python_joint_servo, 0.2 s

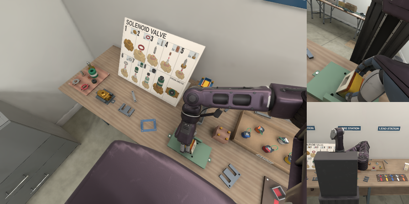R joints 89 13 -116 114 120 -79 -83, 254 -43 753, -1 -34 -94, -100 1 0, 41, tips 13 12 104, 20 66 105, 6 66 105, -8 33 49, -18 34 45. Torso joints 530. Base. Camera 107 34 1234, 42 26 -87, 53 -85 0
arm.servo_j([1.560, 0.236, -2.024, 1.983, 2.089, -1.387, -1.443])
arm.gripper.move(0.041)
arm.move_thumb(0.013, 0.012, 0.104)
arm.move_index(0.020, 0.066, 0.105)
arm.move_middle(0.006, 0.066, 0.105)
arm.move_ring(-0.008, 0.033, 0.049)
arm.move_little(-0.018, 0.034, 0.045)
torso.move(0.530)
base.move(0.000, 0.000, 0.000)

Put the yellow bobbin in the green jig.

arm.servo_j([1.609, 0.288, -2.053, 2.045, 2.089, -1.290, -1.528])
arm.gripper.move(0.027)
arm.move_thumb(0.014, 0.033, 0.100)
arm.move_index(0.019, 0.053, 0.103)
arm.move_middle(0.005, 0.056, 0.103)
arm.move_ring(-0.008, 0.034, 0.048)
arm.move_little(-0.018, 0.035, 0.043)
torso.move(0.533)
